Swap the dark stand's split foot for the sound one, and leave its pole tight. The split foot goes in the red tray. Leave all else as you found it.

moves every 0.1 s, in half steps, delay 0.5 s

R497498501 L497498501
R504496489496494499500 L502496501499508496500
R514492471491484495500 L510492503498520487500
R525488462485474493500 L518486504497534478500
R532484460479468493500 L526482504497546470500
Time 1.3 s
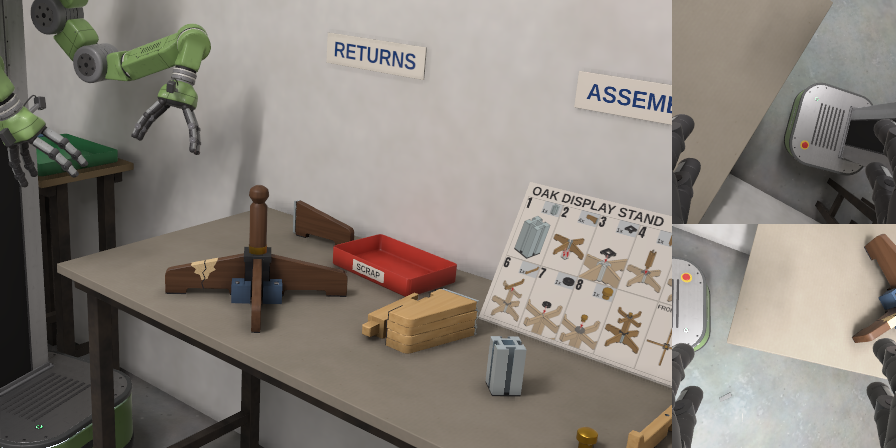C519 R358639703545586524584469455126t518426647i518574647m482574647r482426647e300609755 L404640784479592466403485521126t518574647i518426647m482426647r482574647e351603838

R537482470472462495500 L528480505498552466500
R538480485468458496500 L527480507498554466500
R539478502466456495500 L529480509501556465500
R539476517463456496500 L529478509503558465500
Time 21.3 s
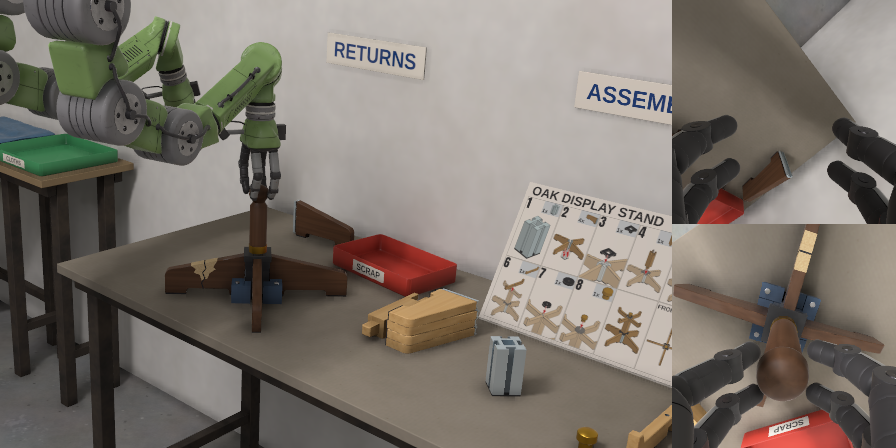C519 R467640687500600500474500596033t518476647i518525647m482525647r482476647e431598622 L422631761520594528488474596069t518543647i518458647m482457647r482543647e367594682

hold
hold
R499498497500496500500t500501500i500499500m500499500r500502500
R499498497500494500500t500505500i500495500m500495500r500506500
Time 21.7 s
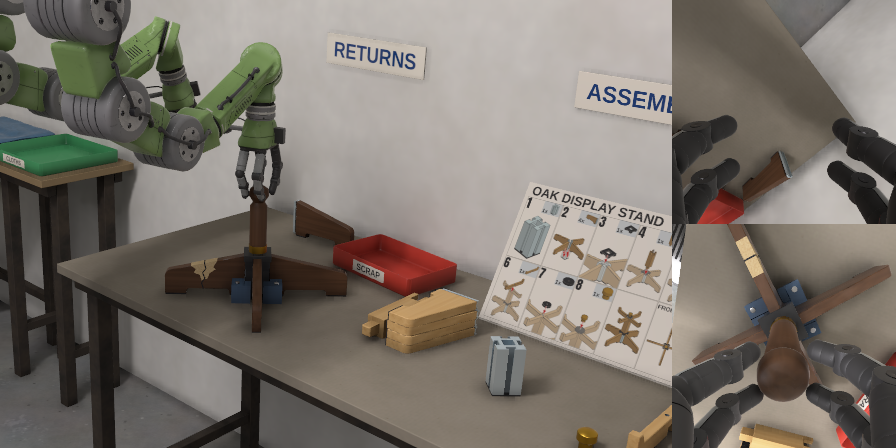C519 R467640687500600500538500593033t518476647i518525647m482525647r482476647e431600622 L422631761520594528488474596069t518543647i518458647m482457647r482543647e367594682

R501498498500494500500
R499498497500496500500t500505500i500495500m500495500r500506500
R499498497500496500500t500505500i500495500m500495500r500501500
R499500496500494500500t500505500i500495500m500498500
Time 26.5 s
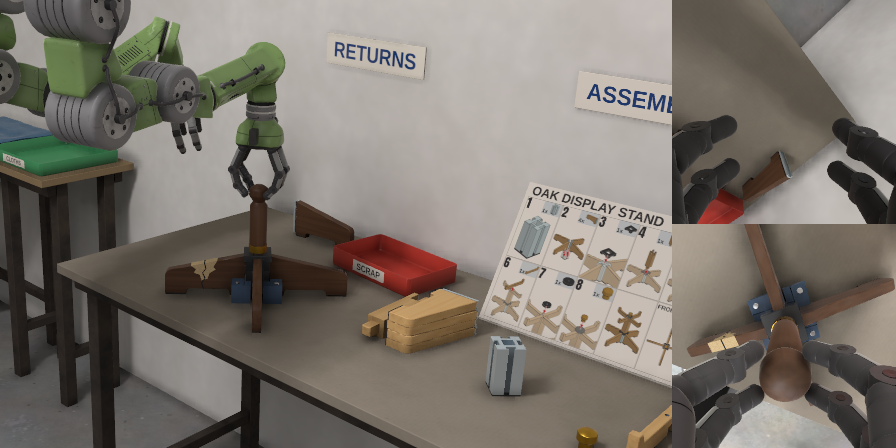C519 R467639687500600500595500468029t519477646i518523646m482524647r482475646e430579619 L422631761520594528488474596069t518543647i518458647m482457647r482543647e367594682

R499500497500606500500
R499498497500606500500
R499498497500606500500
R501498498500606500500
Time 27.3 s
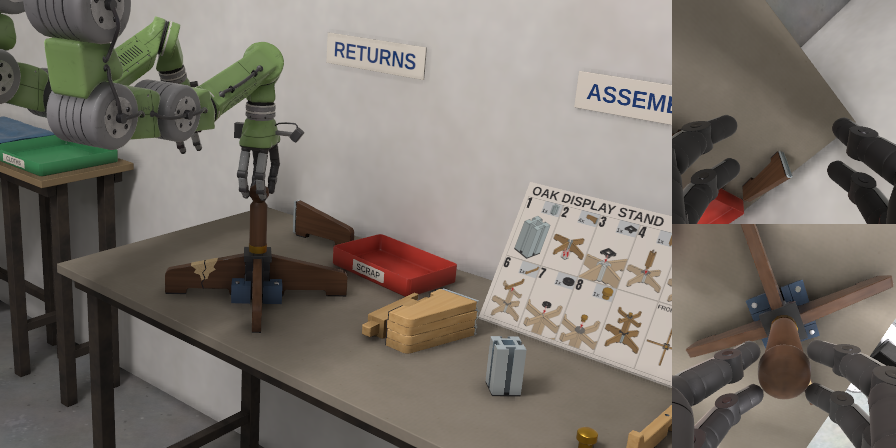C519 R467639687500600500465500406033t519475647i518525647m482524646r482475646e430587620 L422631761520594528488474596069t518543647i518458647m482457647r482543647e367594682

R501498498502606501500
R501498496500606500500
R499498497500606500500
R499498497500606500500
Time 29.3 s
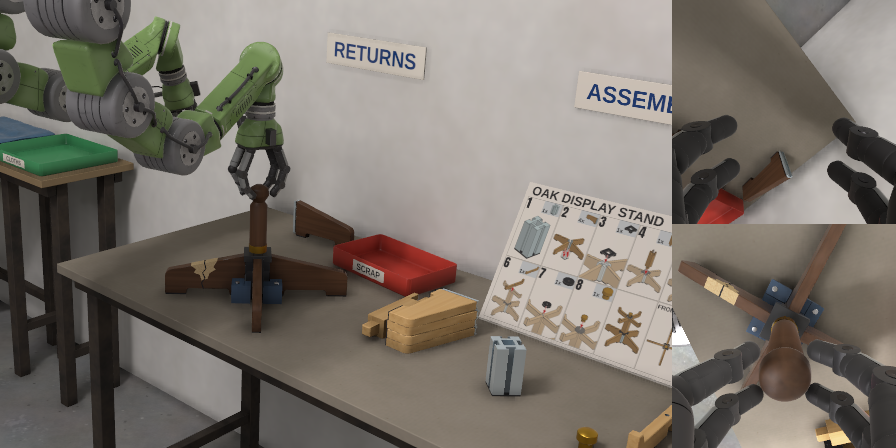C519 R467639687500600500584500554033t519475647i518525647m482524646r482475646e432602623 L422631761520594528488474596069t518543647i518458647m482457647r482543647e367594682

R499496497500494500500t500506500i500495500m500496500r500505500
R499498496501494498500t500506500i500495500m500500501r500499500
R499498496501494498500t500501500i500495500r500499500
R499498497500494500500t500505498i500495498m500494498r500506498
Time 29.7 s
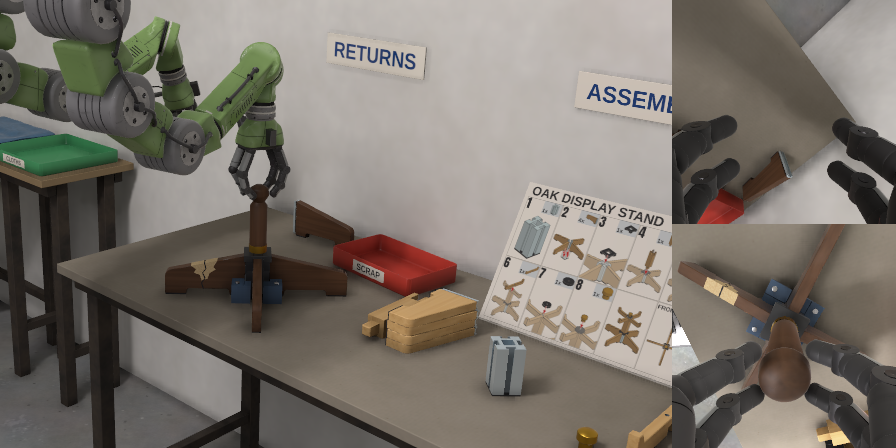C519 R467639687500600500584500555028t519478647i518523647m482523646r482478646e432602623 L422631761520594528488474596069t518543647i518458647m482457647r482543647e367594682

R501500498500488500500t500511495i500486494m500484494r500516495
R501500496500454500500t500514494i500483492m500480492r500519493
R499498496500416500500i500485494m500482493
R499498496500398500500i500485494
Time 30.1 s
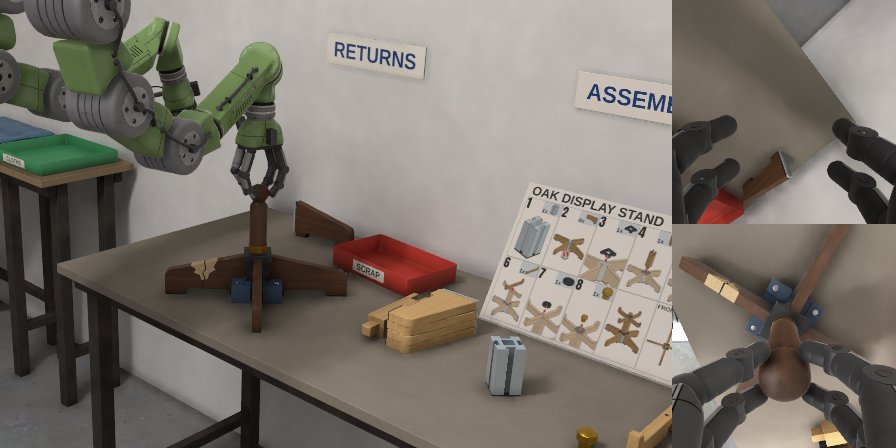C519 R467639687500600500581500559019t519483648i518518647m482521647r482479647e432602623 L422631761520594528488474596069t518543647i518458647m482457647r482543647e367594682

R499498497500394500500t499512495i500483493m500481492r500520492
R501498498500392500500t499513494i500481491m500479491r500522491
R501498498500394500500t499515493i500478490m500477489r500524489
R501498498500394500500i500479490
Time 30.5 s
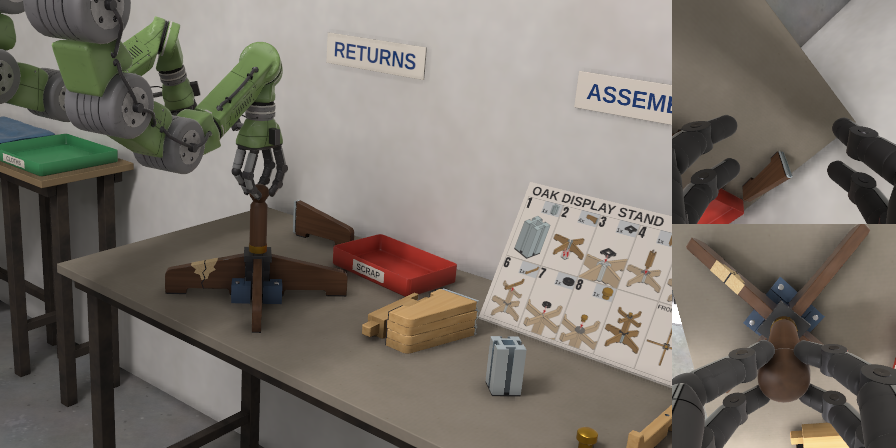C519 R467639687500600500564500577012t519487646i518515645m482518646r482482646e432601623 L422631761520594528488474596069t518543647i518458647m482457647r482543647e367594682

R501498498500394500500m500477490
R499498497500394500500r500524490
R499498497500394500500
R501498498500394500500
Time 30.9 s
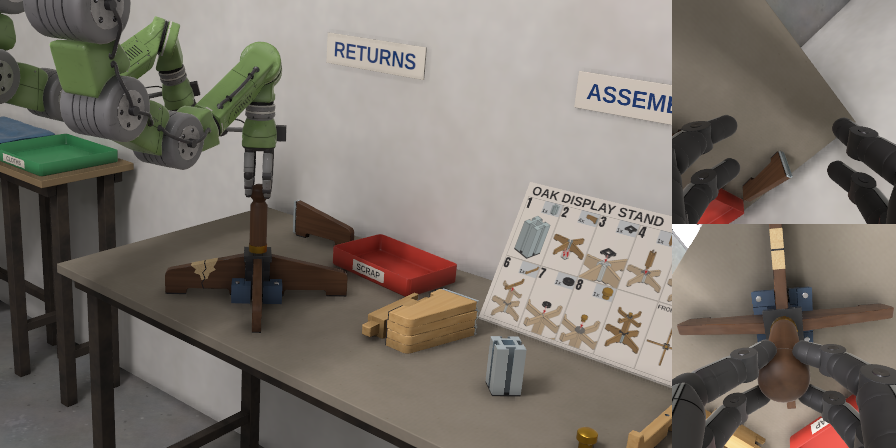C519 R467639687500600500480500598010t520488645i518514645m482518646r482482646e431599622 L422631761520594528488474596069t518543647i518458647m482457647r482543647e367594682

R501498498500394500500
R498498499502394501500
R498498499502394501500
R498498499500394500500
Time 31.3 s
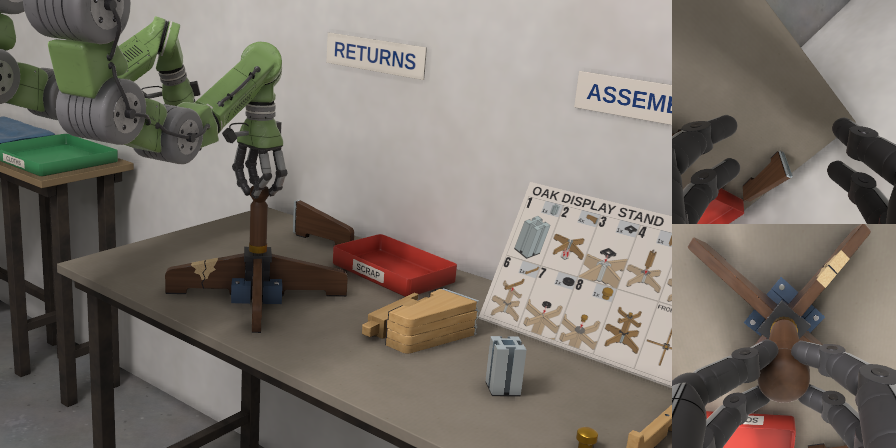C519 R467639687500600500422500562008t520489645i518513645m482517646r482482646e431597622 L422631761520594528488474596069t518543647i518458647m482457647r482543647e367594682

R498498499500394500500
R496498499500394500500
R496498499500394500500
R496498499500394500500
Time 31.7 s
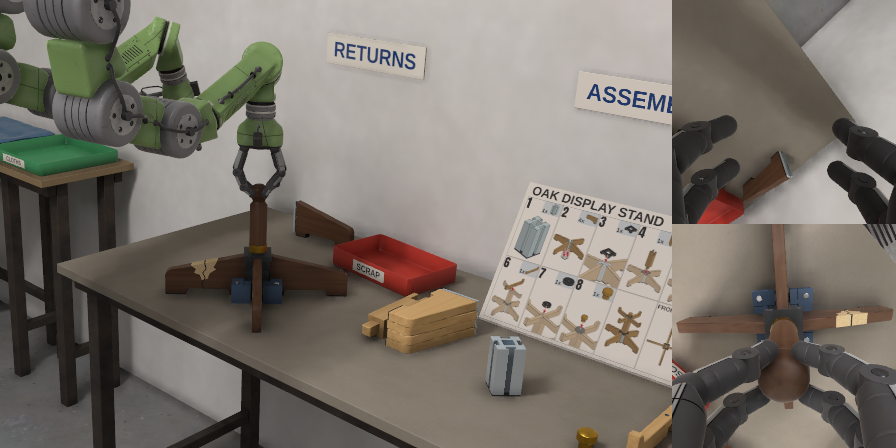C519 R467639687500600500403500477008t520489645i518513645m482518646r482482646e431593621 L422631761520594528488474596069t518543647i518458647m482457647r482543647e367594682

R497498497500394500500
R497498497500394500500
R496498499500394500500
R497498497500394500500
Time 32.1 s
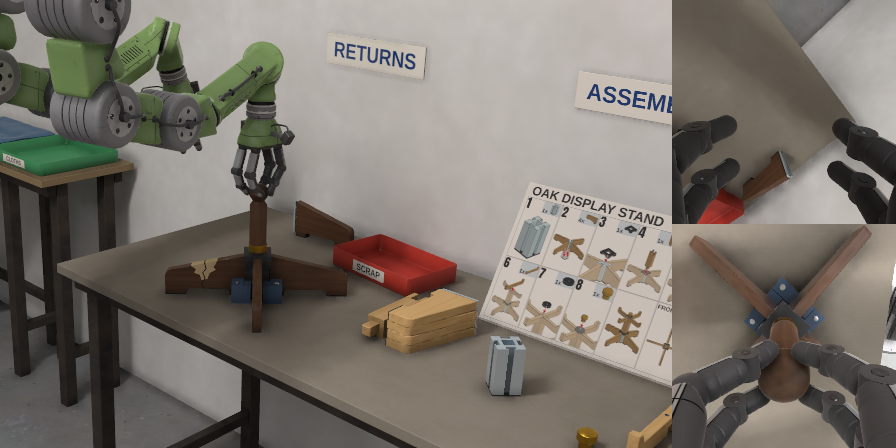C519 R467639687500600500440500420008t520489645i518513645m482518646r482482646e430591620 L422631761520594528488474596069t518543647i518458647m482457647r482543647e367594682

R497498497499394502500
R499498497499394502500
R499498497500394500500
R497498495500394500500
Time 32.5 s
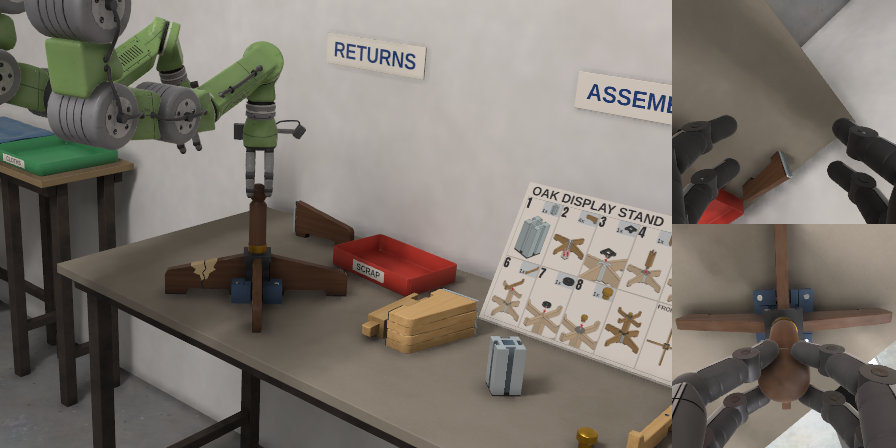C519 R467639687501600500516500401008t520489645i518513645m482518646r482482646e430587620 L422631761520594528488474596069t518543647i518458647m482457647r482543647e367594682

R497498495500402500500
R499498496500438500500
hold
hold
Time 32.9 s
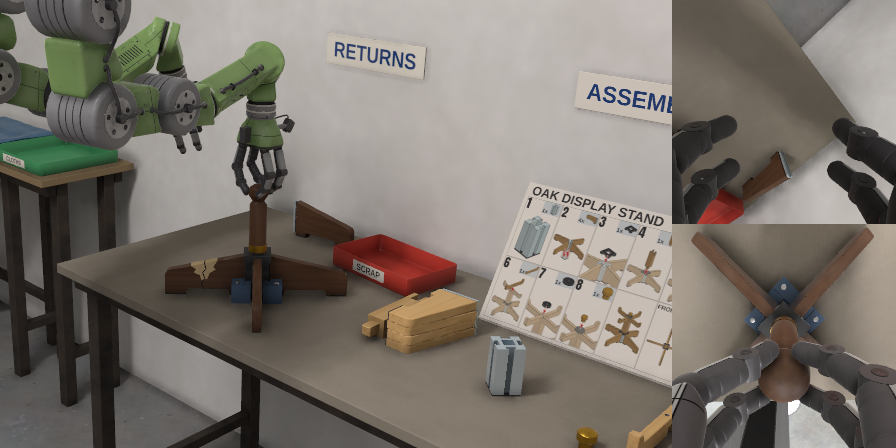C519 R467639687500600500587500451007t520489645i518513645m482518646r482482646e430583619 L422631761520594528488474596069t518543647i518458647m482457647r482543647e367594682

Rt498507497i500487495m500484494r500517494
Rt499507497r500516494
R499500497500502500500t499502498i500493497m500489496r500511496
R499500497500504500500t499494500i500503500m500499499r500502499
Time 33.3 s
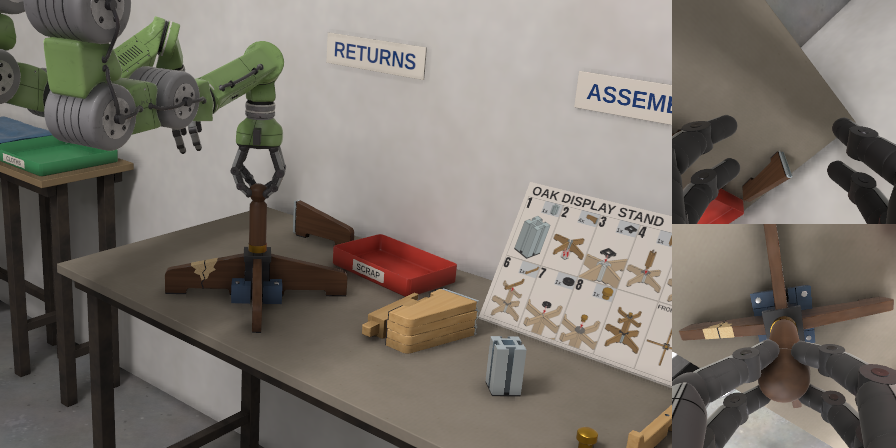C519 R467639687500600500600500496007t520489645i518513645m482518646r482482646e430581619 L422631761520594528488474596069t518543647i518458647m482457647r482543647e367594682

R499500496500504500500t499488501i500510501m500506500r500495500
R499500496500506500500t499487502i500511502m500507501r500494501
R499500496500506500500t499489502i500510502m500506501r500493501
R499498497502512501500t499496501i500505501m500503501r500496501
R499498497502548501500t499500500i500501500r500499500
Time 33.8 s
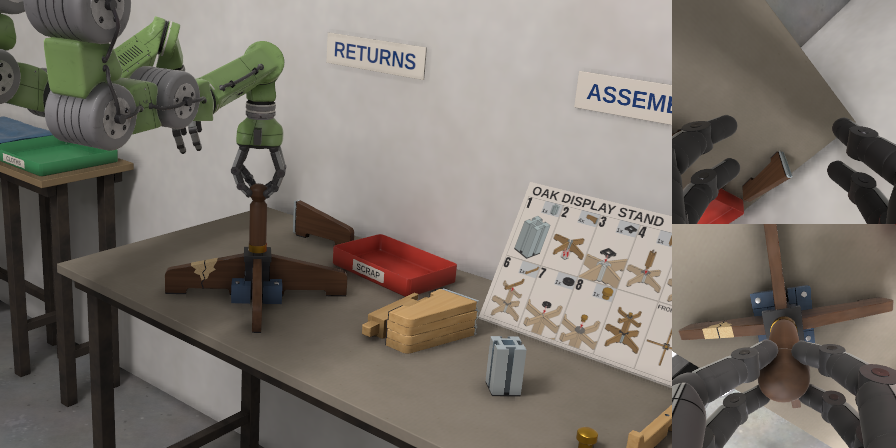C519 R467639687500600500600500495010t520488645i518514645m482518646r482481646e430581619 L422631761520594528488474596069t518543647i518458647m482457647r482543647e367594682

R499498497500586500500t500502500m500499500
R501496498500602500500i500499500
R499498497500606500500
R499500496500606500500
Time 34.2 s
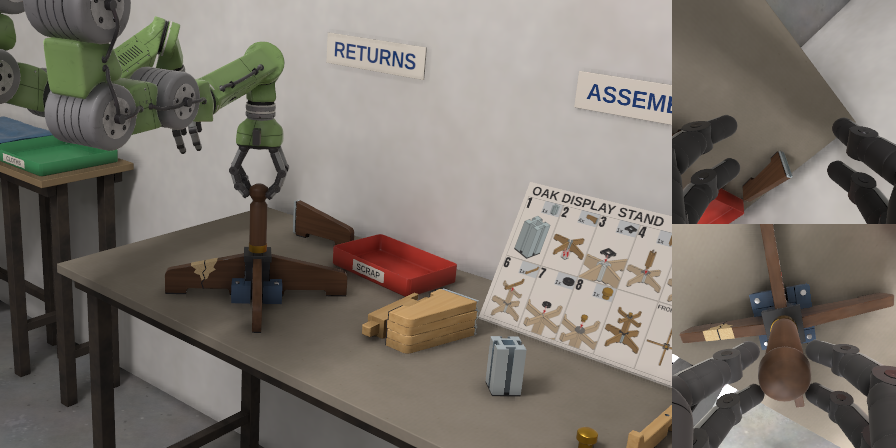C519 R467639687500600500599500488036t518474647i518526647m482525647r482475647e430581619 L422631761520594528488474596069t518543647i518457647m482457647r482543647e367594682

R499500497500606500500
R499498497500606500500
R499498497500606500500
R501498496500606500500
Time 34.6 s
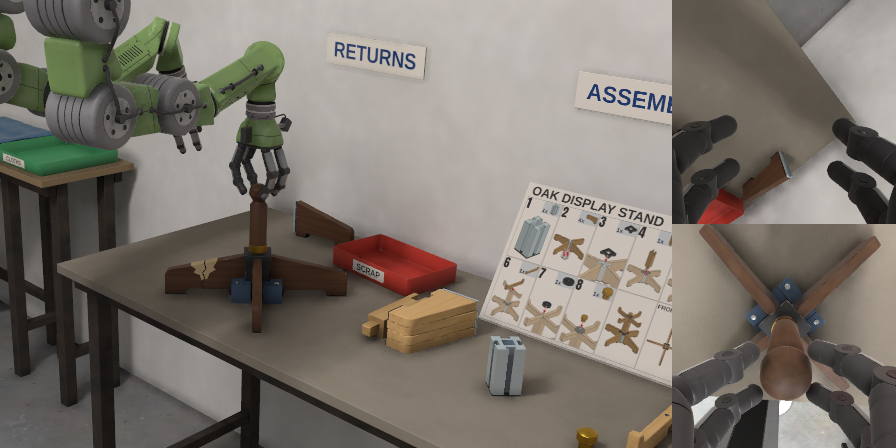C519 R467639687500600500568500426033t518475647i518525647m482525647r482475647e430585619 L422631761520594528488474596069t518543647i518458647m482457647r482543647e367594682

R501498496500606500500
R499498497500606500500
R499498497500606500500
R499498497500606500500
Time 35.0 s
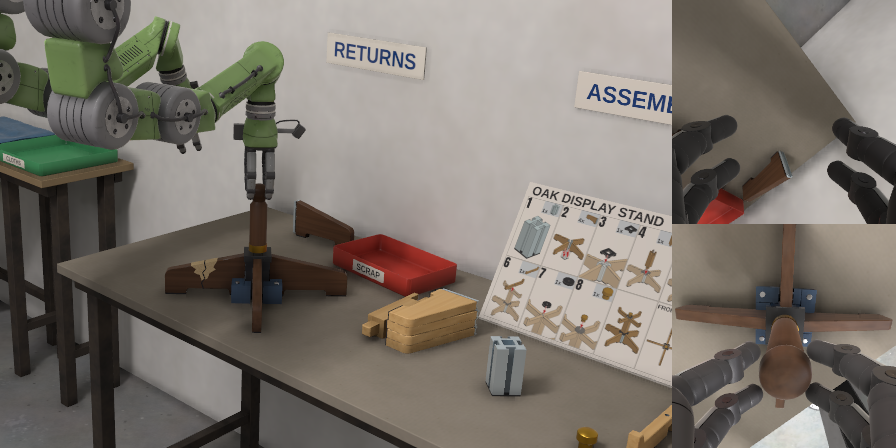C519 R467639687500600500504500400033t518476647i518525647m482524647r482475647e430588620 L422631761520594528488474596069t518543647i518458647m482457647r482543647e367594682

R499500497500606500500
R499500497500606500500
R499498497500606500500
R499498496500606500500
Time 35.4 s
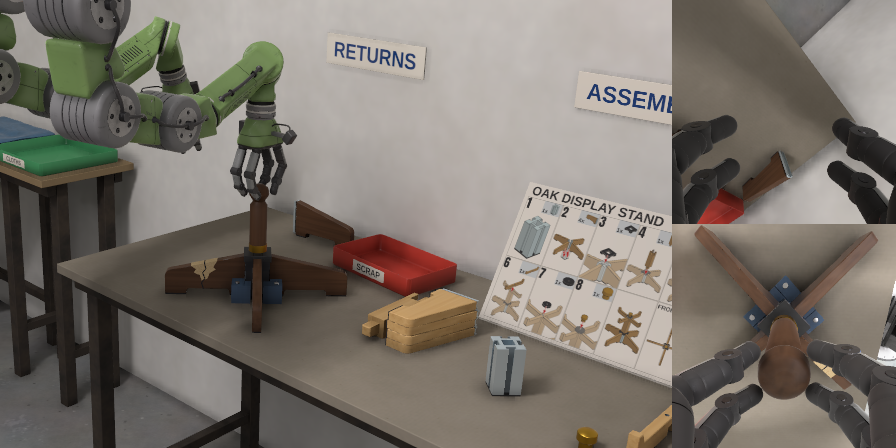C519 R467639687500600500431500428033t518476647i518525647m482524647r482475647e430591620 L422631761520594528488474596069t518543647i518458647m482457647r482543647e367594682

R501498496500606500500
R501500496500606500500
R499500497500606500500
R499498497500606500500
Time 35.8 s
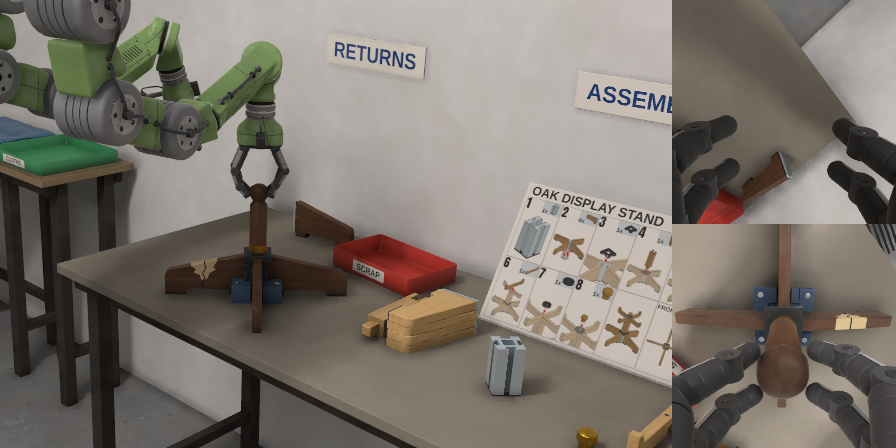C519 R467639687500600500400500509033t518476647i518525647m482524647r482475647e431595621 L422631761520594528488474596069t518543647i518458647m482457647r482543647e367594682

R499498497500606500500
R499498497500606500500
R499498496500606500500
R499498496502604501500
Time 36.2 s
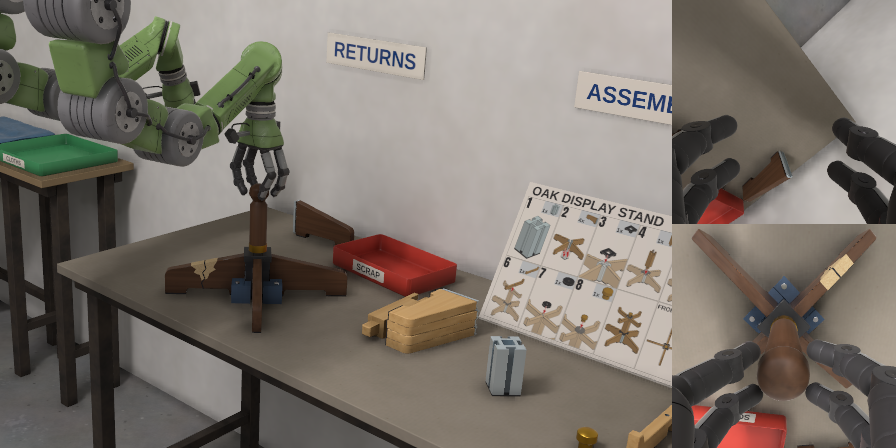C519 R467639687500600500430500571033t518476647i518525647m482524647r482475647e431598622 L422631761520594528488474596069t518543647i518458647m482457647r482543647e367594682

R499498497502606501500
R499498496500606500500
R499498497500598500500
R499500497500562500500
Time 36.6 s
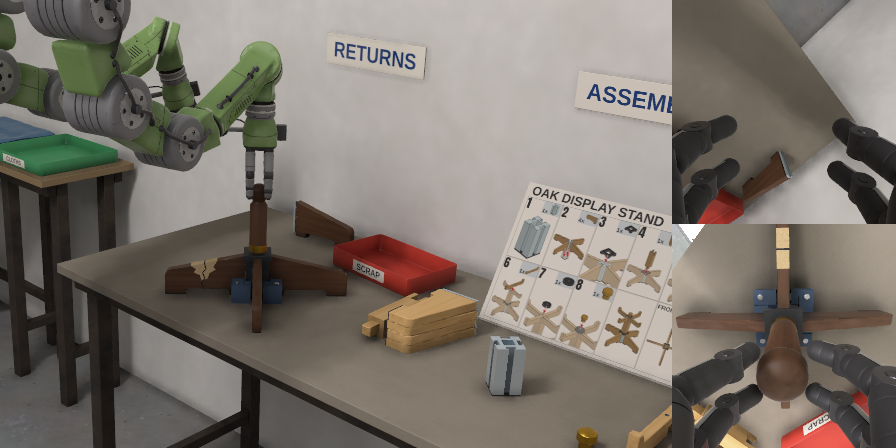C519 R467639687500600499512501599033t518476647i518525647m482524647r482475647e432601623 L422631761520594528488474596069t518543647i518458647m482457647r482543647e367594682

hold
R501498496
hold
R499498496
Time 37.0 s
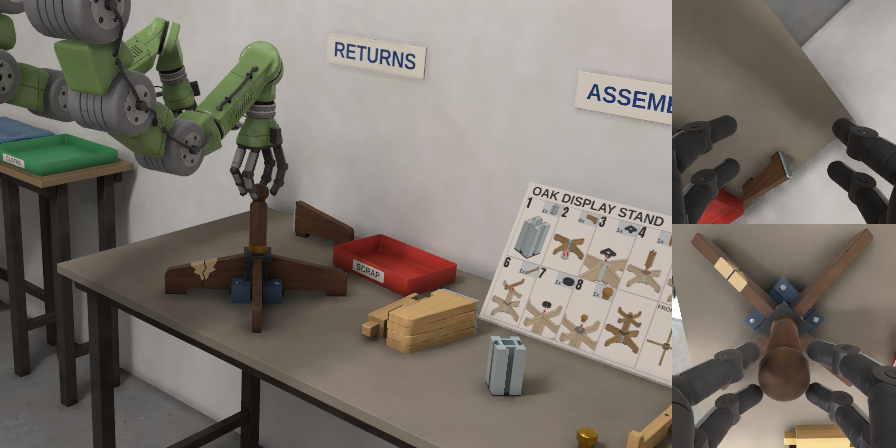C519 R467639687500600500573500569033t518476647i518525647m482524647r482475647e432602623 L422631761520594528488474596069t518543647i518458647m482457647r482543647e367594682

hold
Rt500506500i500494500m500494500r500506500
R499498497500498500500
R499498497500494500500t500506500i500494500m500494500
R499498496500494500500t500506500i500494500m500499500r500506500
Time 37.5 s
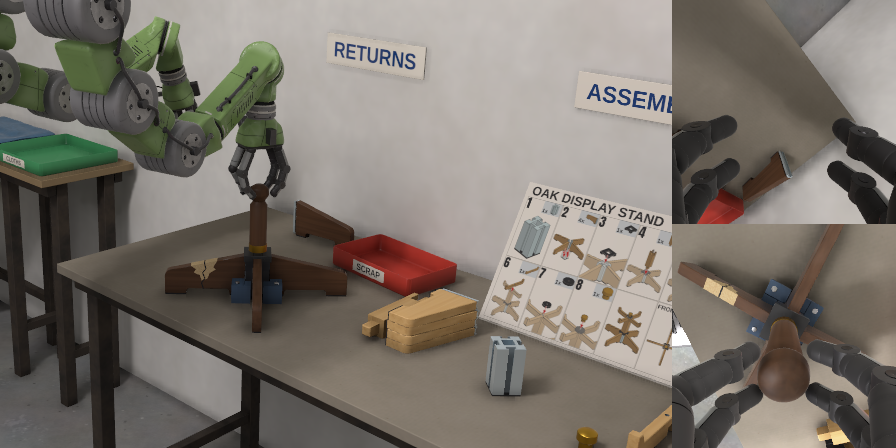C519 R467639687500600500584500554033t518476647i518525647m482524647r482475647e432603623 L422631761520594528488474596069t518543647i518458647m482457647r482543647e367594682

R499498496500494500500t500506500i500494500r500501500
Rt500502499i500498499m500496499r500503499
R499498497501496498500t500507496i500488495m500485495r500512495
R501500498500494500500t500512494i500481491m500478491r500519492
R499498497500472500500
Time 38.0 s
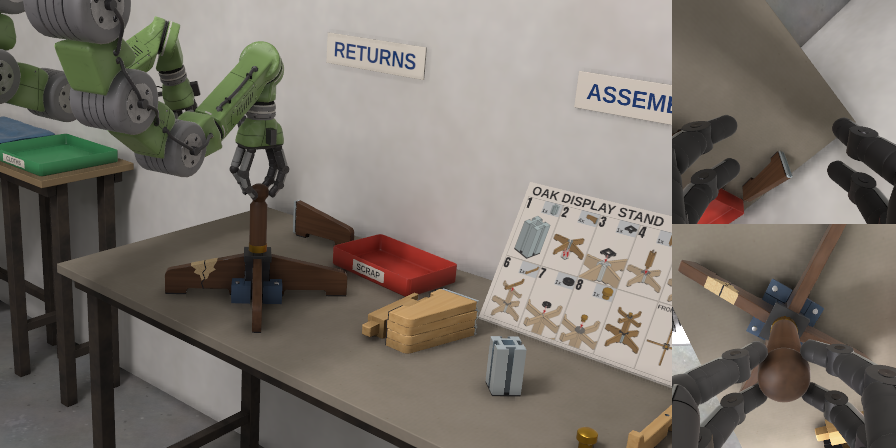C519 R467639687500600500583500556022t518481647i518520647m482521647r482479647e432603623 L422631761520594528488474596069t518543647i518458647m482457647r482543647e367594682

R499498496500432500500i500484494m500481493
R499498496500404500500m500482493r500518493
R499498496500394500500t499512496i500484494m500481493r500519493
R499498496500394500500t499513495i500482493m500479491r500521492
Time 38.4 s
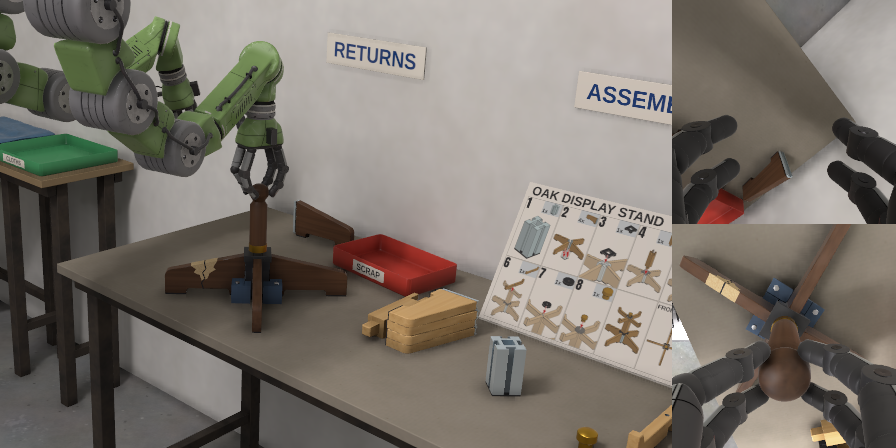C519 R467639687500600500581500559018t519483647i518517647m482520647r482481647e432603623 L422631761520594528488474596069t518543647i518458647m482457647r482543647e367594682

R501498498500394500500t499515494i500479491m500476489r500524490
R501498498500394500500t499515493i500478490m500475488r500525489
R499498497500394500500
R499498497500394500500
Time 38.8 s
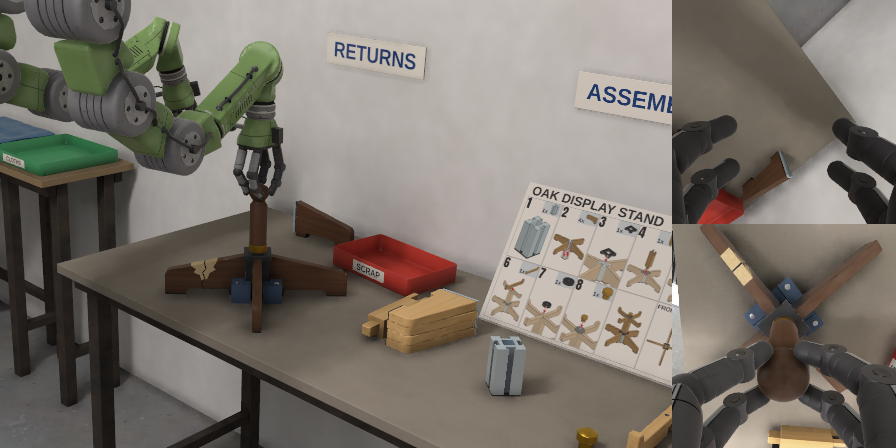C519 R467639687500600500547500588014t519485646i518515646m482517646r482482646e432602623 L422631761520594528488474596069t518543647i518458647m482457647r482543647e367594682

R501498498500394500500
R501498498500394500500
R499498497500394500500
R499498497500394500500
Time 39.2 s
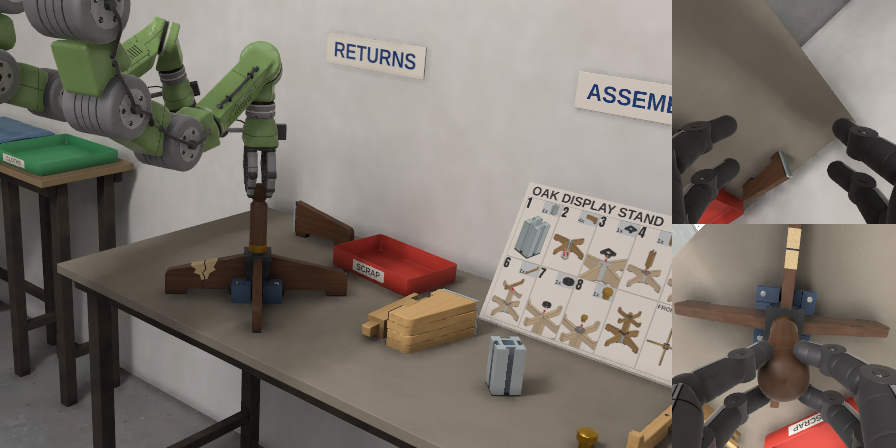C519 R467639687500600500470500595013t519485646i518515646m482517646r482482646e431600622 L422631761520594528488474596069t518543647i518458647m482457647r482543647e367594682

R499498497500394500500
R499498497500394500500
R498498499500394500500
R498498499500394500500
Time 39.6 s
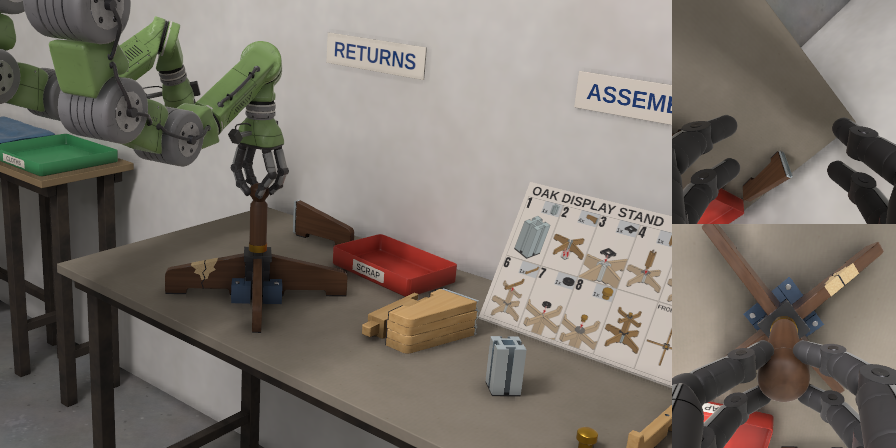C519 R467639687500600500407500536013t519486646i518515645m482517646r482482646e431597622 L422631761520594528488474596069t518543647i518458647m482457647r482543647e367594682

R499498497500394500500
R499498497500394500500
R499498497500394500500
R497498497500394500500
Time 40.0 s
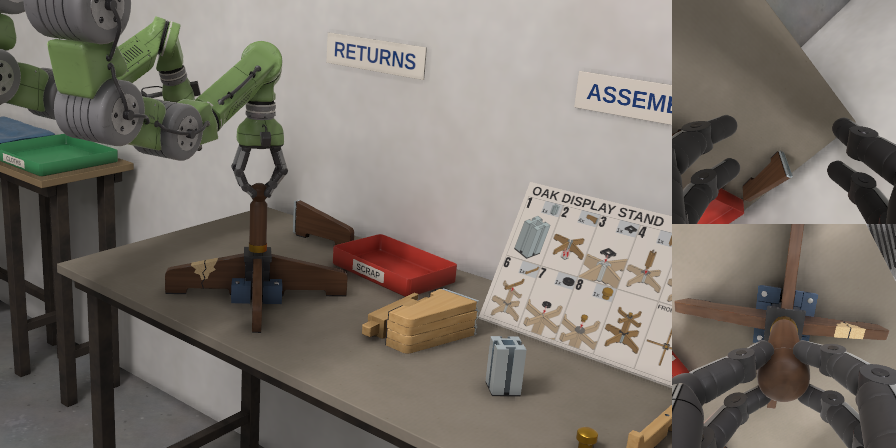C519 R467639687500600500405500468013t519486646i518515646m482517646r482482646e431595621 L422631761520594528488474596069t518543647i518458647m482457647r482543647e367594682

R497498497500394500500
R499498497500394500500
R499498497500394500500
R497498497499394502500
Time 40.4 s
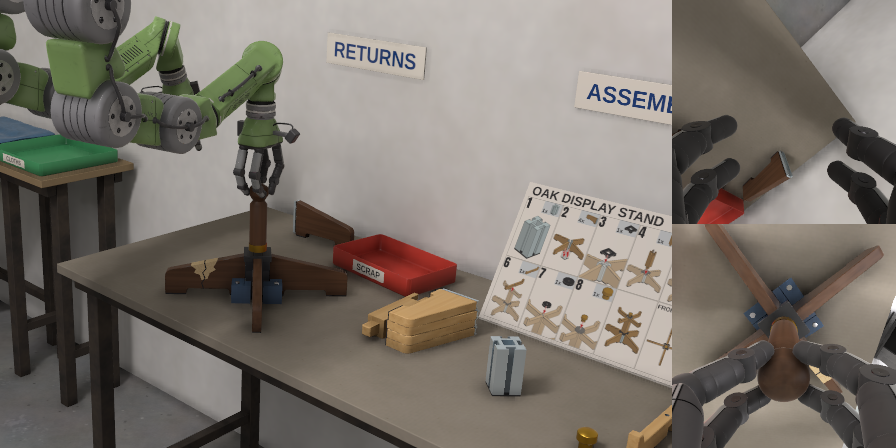C519 R467639687500600500466500406012t519486646i518515646m482517646r482482646e430591620 L422631761520594528488474596069t518543647i518458647m482457647r482543647e367594682

R499498497500394500500
R499498497500394500500
R499498497500394500500
R499498497500418500500i501479491m501475489r501524489
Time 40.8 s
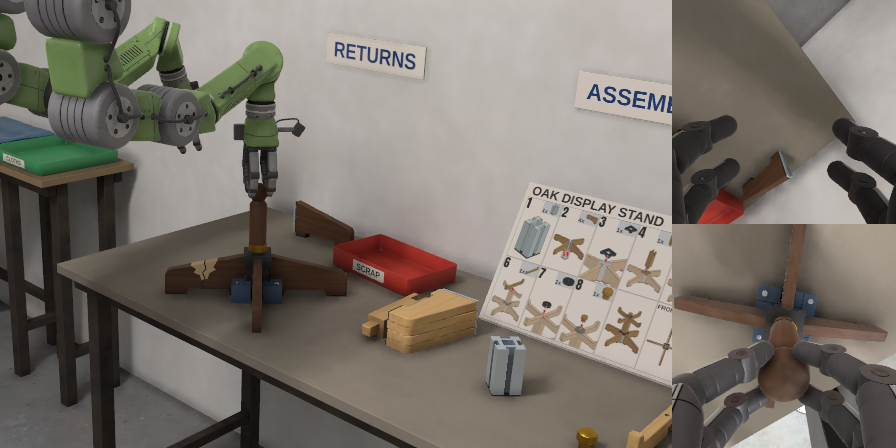C519 R467639687501600500535500406012t519486646i518515646m482517646r482482646e430588620 L422631761520594528488474596069t518543647i518458647m482457647r482543647e367594682

R499498497500460500500
Re501480498
Re500480500 Le501502503
hold
